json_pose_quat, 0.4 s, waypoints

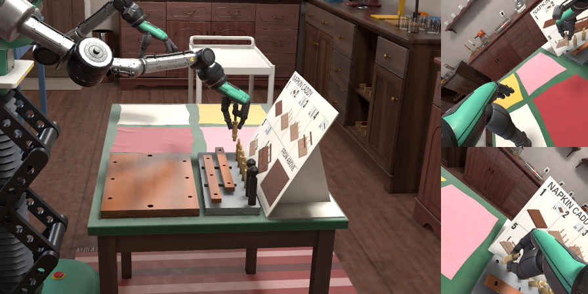R 639 -62 876, 0 -1 -100, 100 -1 0, 4, tips 15 33 125, 16 59 126, 7 45 63, -10 42 56, -22 42 51. L 419 264 989, 1 -1 -100, -100 0 -1, 96, tips 15 12 123, 21 -106 124, 4 -106 125, -13 -107 122, -28 -104 102. Base. Camera 385 -1682 1406, 12 93 -34, 99 -12 3
{"right": {"position": [0.639, -0.062, 0.876], "rotation": [0.004, 0.709, 0.705, -0.004], "gripper": 0.004, "thumb": [0.015, 0.033, 0.125], "index": [0.016, 0.059, 0.126], "middle": [0.007, 0.045, 0.063], "ring": [-0.010, 0.042, 0.056], "little": [-0.022, 0.042, 0.051]}, "left": {"position": [0.419, 0.264, 0.989], "rotation": [0.000, -0.707, 0.707, -0.004], "gripper": 0.096, "thumb": [0.015, 0.012, 0.123], "index": [0.021, -0.106, 0.124], "middle": [0.004, -0.106, 0.125], "ring": [-0.013, -0.107, 0.122], "little": [-0.028, -0.104, 0.102]}, "base": [0.000, 0.000, 0.000]}

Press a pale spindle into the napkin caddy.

{"right": {"position": [0.579, -0.079, 0.884], "rotation": [0.003, 0.709, 0.705, -0.001], "gripper": 0.000, "thumb": [0.017, 0.049, 0.119], "index": [0.018, 0.044, 0.120], "ring": [-0.011, 0.042, 0.056], "little": [-0.021, 0.042, 0.051]}}
